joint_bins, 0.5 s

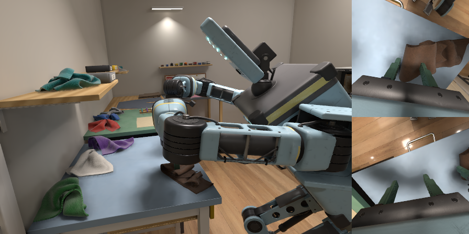R joints 142 41 -89 108 -77 96 -121, 501 -174 854, 1 -1 -100, -17 99 -1, 67. L joints 135 13 -91 95 99 -97 104, 487 22 790, -5 13 -99, -37 92 13, 51. Torso joints 219. Base. Camera 394 734 1162, 11 -96 -25, -99 -10 -5

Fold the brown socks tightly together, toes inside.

128 128 128 128 128 128 128 155 125 128 127 129 125 130 128 118 128 128 128 128
